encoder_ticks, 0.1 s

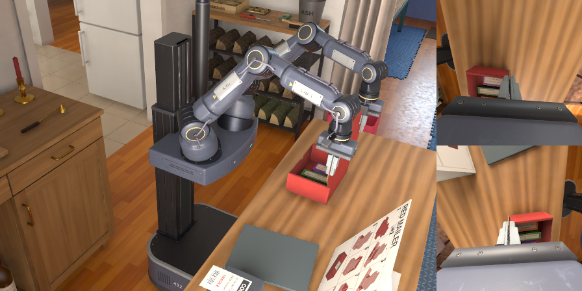R joints -37 51 -60 65 23 81 -98, 568 -192 173, -2 0 -100, -100 8 2, 2. L joints -7 46 20 59 -33 87 -63, 580 115 176, -1 0 -100, 100 0 -1, 2. Torso joints 493. Base. Camera 783 -1352 990, -39 74 -55, 87 49 3
1625,2627,1362,2789,2307,2972,936,2,1972,2575,2273,2714,1678,3033,1330,2,493,0,0,2048

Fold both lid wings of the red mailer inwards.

1601,2625,1336,2816,2321,2967,1042,0,1963,2558,2250,2750,1698,3012,1457,0,492,0,0,2048
